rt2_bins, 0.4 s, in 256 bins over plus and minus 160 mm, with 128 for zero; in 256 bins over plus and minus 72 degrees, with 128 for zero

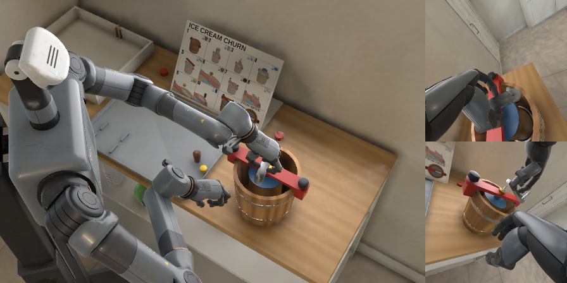R 419 -21 187, 5 0 -100, 100 3 5, 39, tips 17 19 123, 26 75 124, 6 75 124, -13 40 67. L 594 9 259, -1 1 -100, -88 47 1, 10, tips 17 -27 108, 25 -62 109, 6 -45 63, -13 -42 57. Base. Camera 260 -834 1572, 13 59 -79, 97 -23 -2

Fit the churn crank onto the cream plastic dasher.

0 128 128 128 128 128 128 152 128 128 128 128 128 128 128 128 128 128 128 128 128 128 127 128 132 129 255 128 128 128 128 128 128 128 128 128 128 128 128 128 128 128
